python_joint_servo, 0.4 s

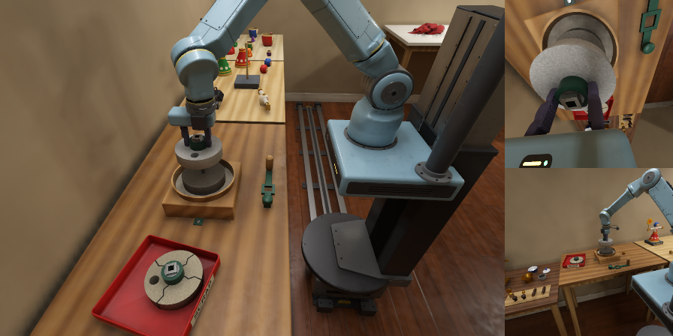R joints -2 40 35 96 -44 62 -59, 549 226 189, 1 0 -100, -100 0 -1, 44. Torso joints 542. Base. Camera 382 767 557, 7 -77 -64, -100 -8 -2
arm.servo_j([-0.035, 0.691, 0.609, 1.667, -0.770, 1.084, -1.035])
arm.gripper.move(0.044)
torso.move(0.542)
base.move(0.000, 0.000, 0.000)

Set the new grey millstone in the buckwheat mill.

arm.servo_j([-0.036, 0.695, 0.604, 1.679, -0.773, 1.058, -1.019])
arm.gripper.move(0.034)
